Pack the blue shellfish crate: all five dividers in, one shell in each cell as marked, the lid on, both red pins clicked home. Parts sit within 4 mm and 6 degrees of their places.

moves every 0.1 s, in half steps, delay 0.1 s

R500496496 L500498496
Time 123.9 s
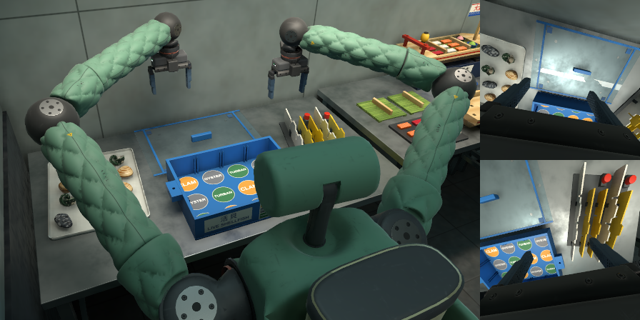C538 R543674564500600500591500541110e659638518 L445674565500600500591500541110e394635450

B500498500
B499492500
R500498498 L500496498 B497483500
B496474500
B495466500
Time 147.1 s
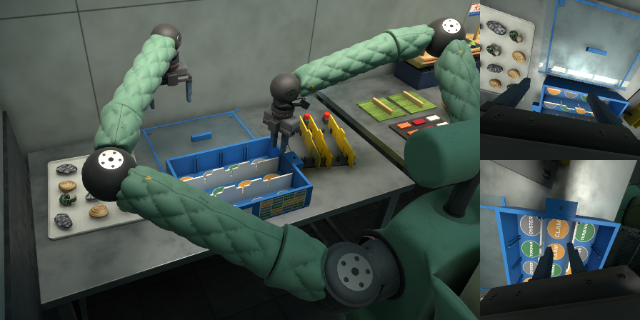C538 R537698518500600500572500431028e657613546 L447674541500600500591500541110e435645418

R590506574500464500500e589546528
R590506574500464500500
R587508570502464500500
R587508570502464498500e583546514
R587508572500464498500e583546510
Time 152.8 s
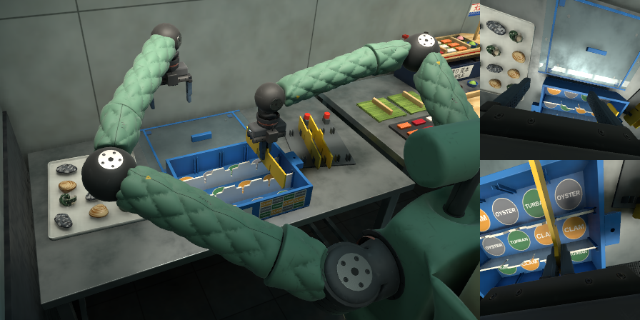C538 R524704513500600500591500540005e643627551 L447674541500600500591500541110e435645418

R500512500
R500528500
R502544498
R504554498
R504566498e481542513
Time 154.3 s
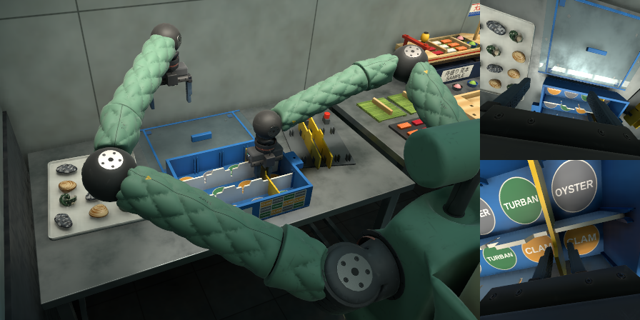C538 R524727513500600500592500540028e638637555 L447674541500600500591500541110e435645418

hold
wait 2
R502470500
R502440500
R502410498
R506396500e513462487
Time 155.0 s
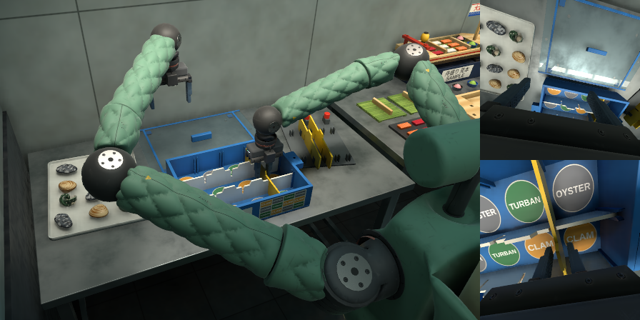C538 R524721513500600500591500540028e639635554 L447674541500600500591500541110e435645418

R517390513e527460489
R531398529500502500500e544468494
R554424551500508500500e564484505
R571454569500510500500e579500512
R584478580500512500500e589512518
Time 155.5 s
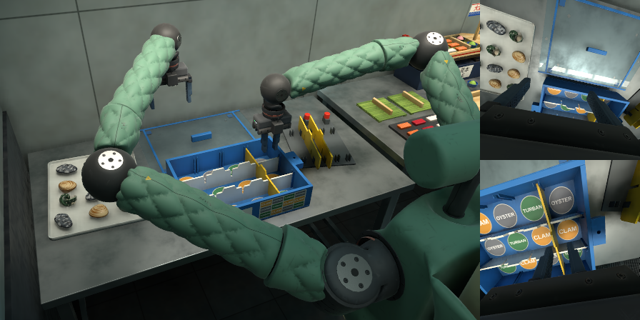C538 R531696521500600500593500537028e656624552 L447674541500600500591500541110e435645418

R586492580500512500500e589522518
R584504582500512500500e585524516
R582510580500510500500e581528512
R582516578500510500500e579530510
R582520576500512498500e574532508
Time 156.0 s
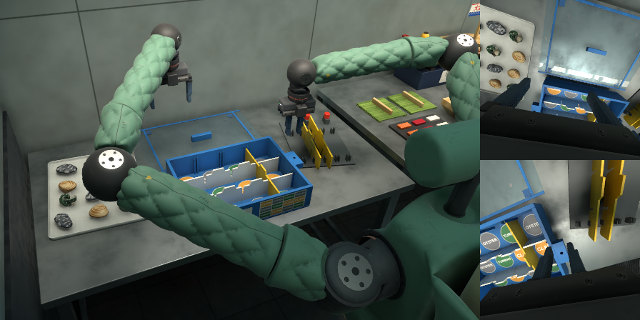C538 R552696542499600500596501528028e680629555 L447674541500600500591500541110e435646418

R582524578500512498500e572536509
R584528580502512500500e572540507
R582534578502512500500e568540505
R576536573500510500500e558540503
R559536555500508500500e540536504
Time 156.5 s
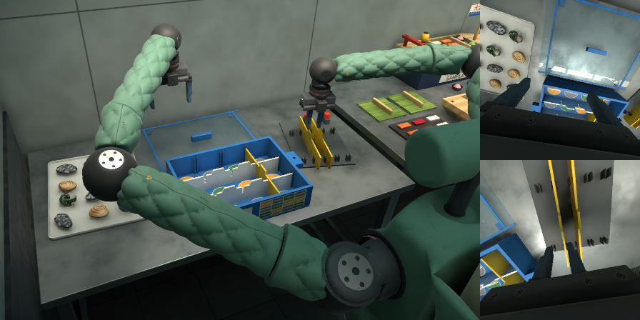C538 R573704562500600500598500518028e701637555 L447674541500600500591500541110e435645418

R542532538e524532505
R523518519e506518504
hold
hold
hold
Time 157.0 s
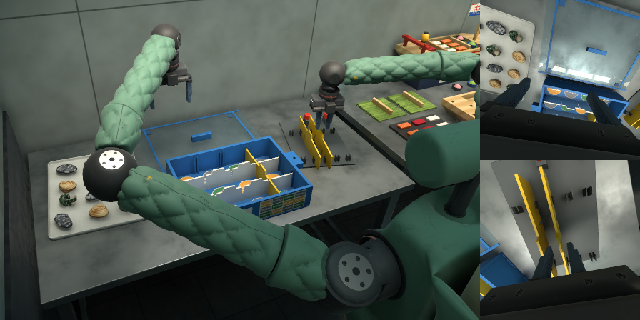C538 R580710569500600500599500515028e706640555 L447674541500600500591500541110e435646418

R502534498
R504570500500502500500
R504582500
R502566500500500500472e483532515
R502542498
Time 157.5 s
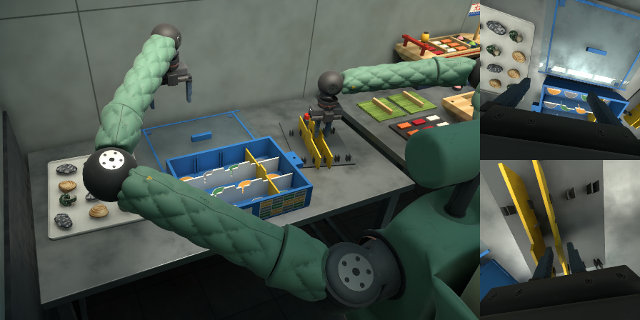C538 R580721569500600500599500514028e705645557 L447674541500600500591500541110e435646418

R502514498
hold
hold
hold
hold
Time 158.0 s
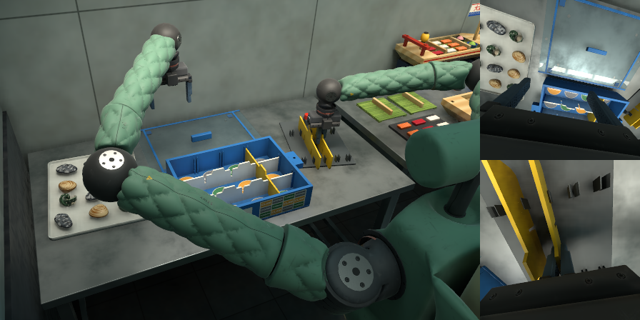C538 R580727569500600500599500515005e704647557 L447674541500600500591500541110e435646418

hold
R502472500
R502442500
R502404500e498466490
R498392494e491458488
R473404473500498500500e466460496
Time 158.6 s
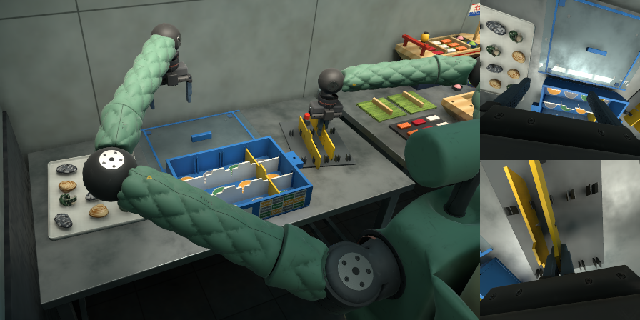C538 R580714569500600500599500515005e705643556 L447674541500600500591500541110e435646418

R444436449500496500500e436466503
R421462430500494500500
R414478426500492500500
R414486424500490500500e400488511
R414490422500490500500e398486507
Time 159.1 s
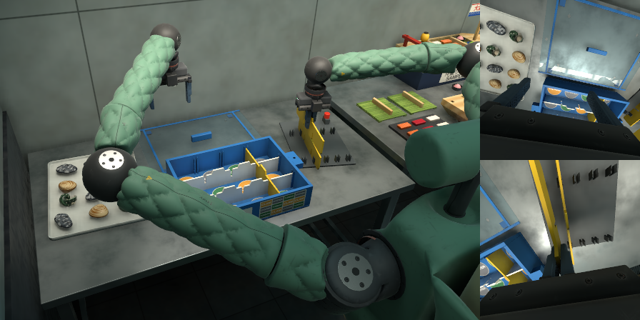C538 R563701555501600500598499520005e691633555 L447674541500600500591500541110e435646418

R412490420500490502500e394488503
R414492422500490502500e394494499
R412494422498490502500e392496497
R410494422498490500500e388498493
R412496422500490500500e387500489
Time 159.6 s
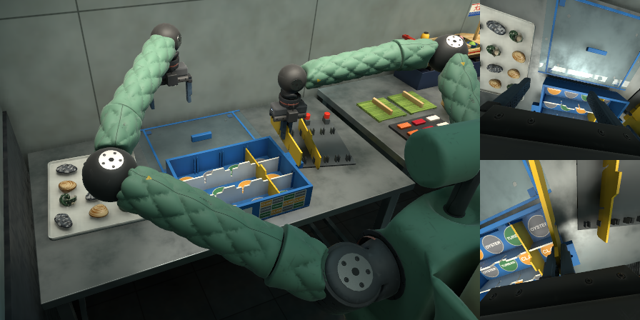C538 R537700533500600500596500529005e661627554 L447674541500600500591500541110e435645418

R412498422500490502500e387504485
R412500420500490502500e389506481
R414500424500492502500e391510479
R414504422500492500500e389512475
R416506426500492502500e391514471
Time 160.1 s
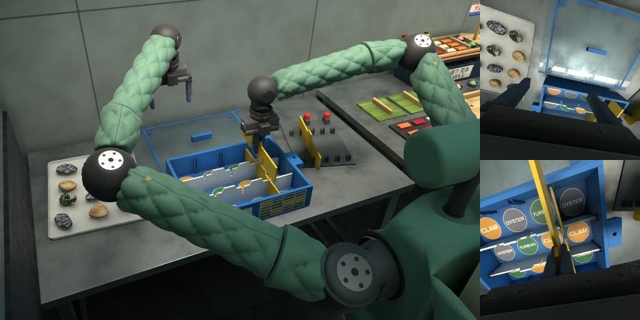C538 R516701515500600500593500536005e639626550 L447674541500600500591500541110e435646418

R431512437500492502500e409518474
R454514456
R477508477
hold
hold
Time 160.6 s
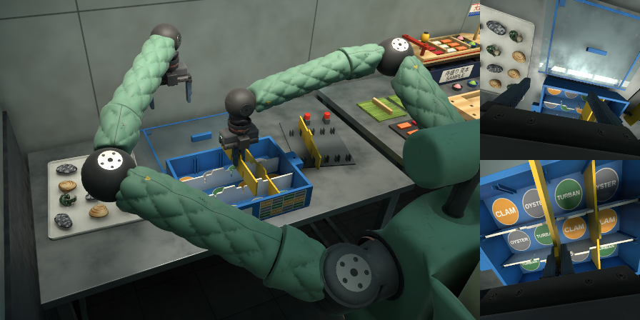C538 R502704504500600500592500540005e621628544 L447674541500600500591500541110e435645418

hold
R502512500500498500500
R502530500
R502548500
R502554500
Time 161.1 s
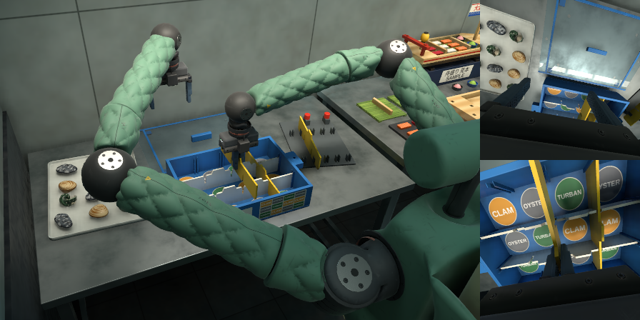C538 R502710504500600500591500541005e620631546 L447674541500600500591500541110e435645418

R502566498e478540509
R504572498e476542507
R502558498
R504540500
R502520500
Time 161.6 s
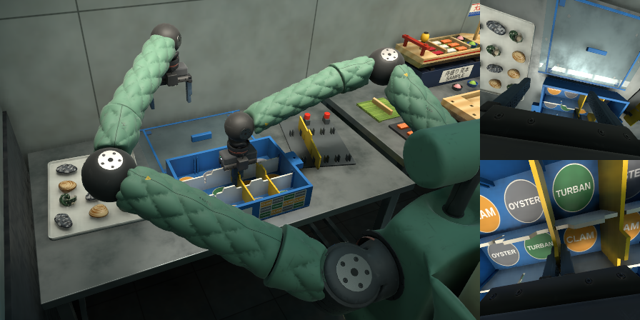C538 R502726504500600500591500541005e617638547 L447674541500600500591500541110e435645418

R504508500500500500523
hold
hold
hold
hold
R502496498
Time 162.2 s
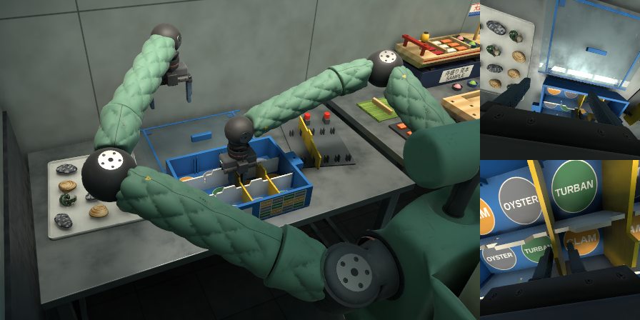C538 R503727504500600500591500541028e617639548 L447674541500600500591500541110e435645418

hold
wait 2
R502470500
R502440500
R502408500e506466490
R506394500
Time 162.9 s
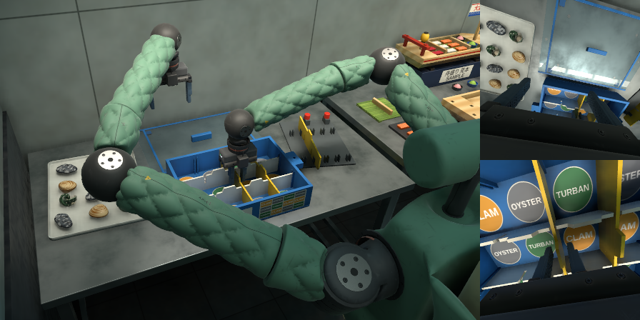C538 R503717504500600500591500541028e619634546 L447674541500600500591500541110e435645418

R514392509
R531406527500502500500
R554438551500506500500e559484515
R575470569500508500500e575496524
R586490578500510500500e586508530
